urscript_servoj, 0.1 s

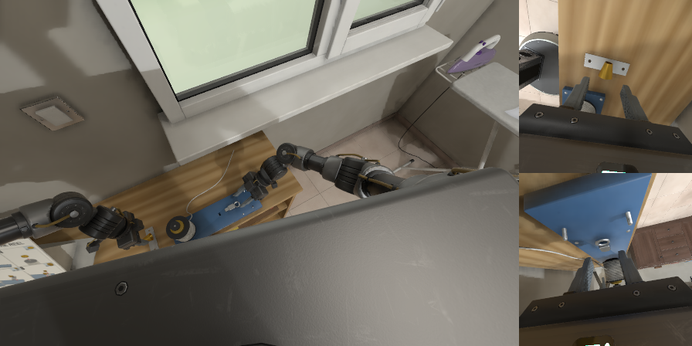R joints 31 16 -61 65 -58 0 3, 384 2 69, -20 74 -64, -96 -27 0, 44. L joints 51 58 -99 108 -53 -31 56, 324 380 101, 0 1 -100, 97 26 0, 54. Torso joints 914. Base. Camera 111 -14 849, 43 -11 -90, -24 -97 0
servoj([0.5369, 0.2821, -1.0584, 1.1355, -1.0120, 0.0025, 0.0470]) # right
rq_move(153) # right
servoj([0.8875, 1.0104, -1.7309, 1.8830, -0.9293, -0.5488, 0.9847]) # left
rq_move(129) # left
set_torso([0.914])
set_base([0.000, 0.000, 0.0000])

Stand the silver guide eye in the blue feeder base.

servoj([0.8842, 1.0106, -1.7302, 1.8812, -0.9273, -0.5534, 0.9919]) # left
set_base([0.000, 0.000, -0.0002])
